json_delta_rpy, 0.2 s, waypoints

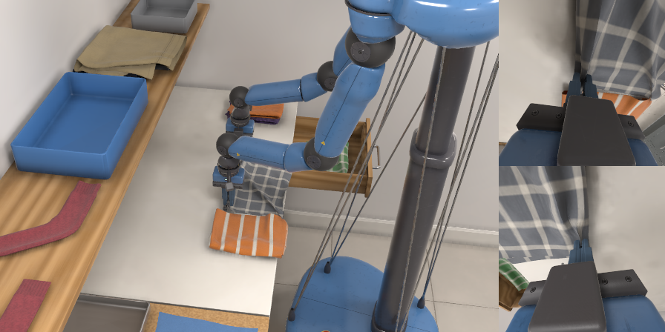R 522 -149 787, 0 0 -100, 98 19 0, 3. L 463 123 788, 0 0 -100, -98 -19 0, 10. Base. Camera -54 1507 2083, 24 -75 -62, -95 -32 2

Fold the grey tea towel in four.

{"right": {"position": {"x": 2.6, "y": 1.6, "z": 15.4}, "rotation": {"roll": 0.0, "pitch": 0.1, "yaw": 0.0}, "grip": 0.00}, "left": {"position": {"x": 3.7, "y": 1.2, "z": 14.7}, "rotation": {"roll": -0.3, "pitch": 0.9, "yaw": 0.0}, "grip": 0.06}, "base": {"forward": -0.2, "left": 0.1, "turn_left": 0.0}}
